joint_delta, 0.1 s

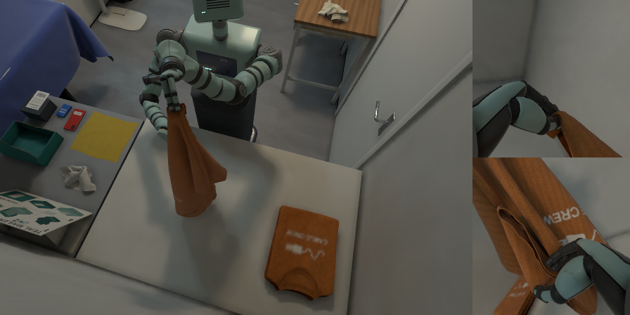R joints 44 23 -34 97 59 -33 86, 540 67 266, -3 99 -14, 100 4 0, 35, tips 13 15 104, 18 63 106, 3 63 105. L joints 112 10 -14 55 -13 -93 66, 616 89 772, 81 49 -31, -27 -16 -95, 0, tips 11 -30 105, 18 -42 105, 4 -45 106. Torso joints 278. Base. Camera 938 335 1315, -40 -11 -91, -29 96 1

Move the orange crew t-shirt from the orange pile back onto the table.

R477462531527396444581501t500500500 L502500500498500501500499t508456471i495530481m500517489 B500500500
